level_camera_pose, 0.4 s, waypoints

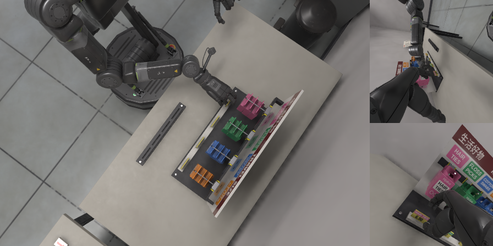R 178 1221 270, 34 91 -23, 73 -42 -54, 41, tips 15 19 124, 23 75 126, 7 75 125, -10 40 66, -21 39 59. L 180 1101 595, 53 75 -40, 60 0 80, 96, tips 15 12 123, 24 -106 124, 7 -107 125, -10 -40 65, -21 -39 59. Base. Camera 1302, 0 99 13, 100 0 0
R544805317534591477573458446041t500500500i500500500m500500500r500500500l500500500 L545775399553575460560500580096t500500500i500500500m500500500r500500500l500500500 B500500500

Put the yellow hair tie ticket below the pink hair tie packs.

R529797320534591476573458446060t500490500i500509500m500509500 Lt500499500m500500499
